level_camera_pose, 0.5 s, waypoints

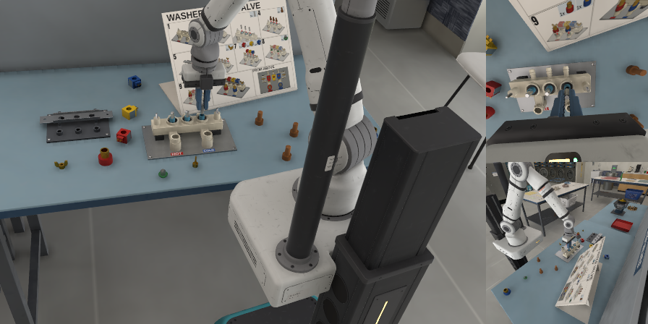R -46 796 1161, -1 100 0, 97 1 26, 8. Base. Camera 893, 6 65 76, 100 -9 0
R489699540499600500597501526008 B500500500

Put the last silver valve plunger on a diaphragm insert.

R489701540499600500596501526000
